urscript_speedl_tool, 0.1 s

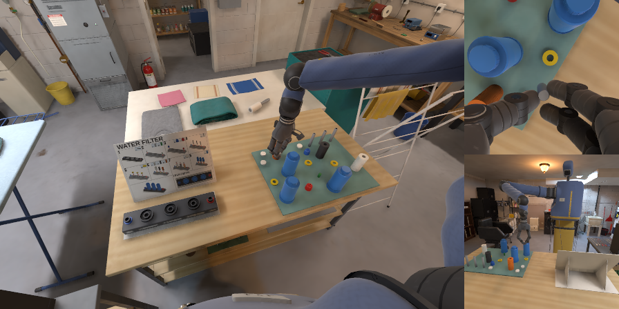R 213 665 614, 1 100 1, -74 1 -67, 3, tips 0 -13 176, 15 15 179, -15 9 177. Head -9 48. Camera 880, 0 74 67, 100 0 0

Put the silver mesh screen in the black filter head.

speedl(in_tool([-0.104, 0.280, 0.016, 0.08, 0.02, 0.14]), a=5)
rq_move(255)
set_thumb([0.000, 0.000, 0.000])
set_index([0.000, 0.000, 0.000])
set_middle([0.000, 0.000, 0.000])
set_head([0.00, 0.00])
